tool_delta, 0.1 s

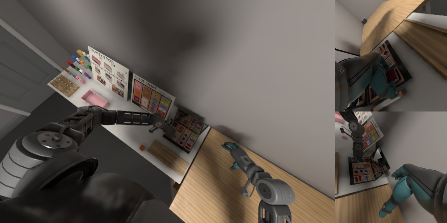R 317 633 -10, -1 100 1, -18 -1 98, 96, tips 15 -12 123, 21 106 124, 4 106 125, -13 107 122. L 13 880 162, -1 99 14, -83 -8 55, 21, tips 17 -22 107, 17 -70 107, 6 -45 63, -10 -43 56. Base. Head 35 69. Camera 897, 0 93 36, 100 0 0

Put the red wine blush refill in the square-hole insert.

R500500500t500500500i500500500r500500500 L502499506499501500484t500494498i501507498m500501500r500500500 B500500500
